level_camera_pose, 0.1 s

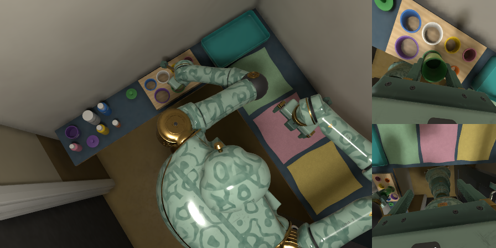R 358 1060 174, 0 100 0, 68 0 -73, 110. L -29 1366 414, -15 98 14, 67 0 74, 52. Base. Camera 1472, 1 99 16, 100 -1 0
R589765293500600500568500427110 L493842354485598514567500574052 B500500500

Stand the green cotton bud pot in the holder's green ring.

L493843353485598514567500574042
